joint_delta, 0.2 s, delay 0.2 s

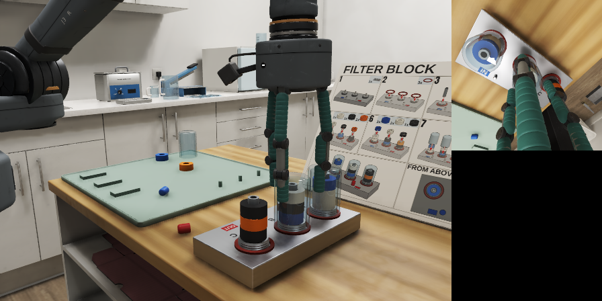R joints -10 68 42 68 -24 82 -72, 452 -356 98, 0 -1 -100, -17 -99 1, 62. Torso joints 722. Base. Camera 40 -687 267, 64 74 -22, 75 -66 -2

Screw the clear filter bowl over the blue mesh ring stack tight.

R553439472553510471014500
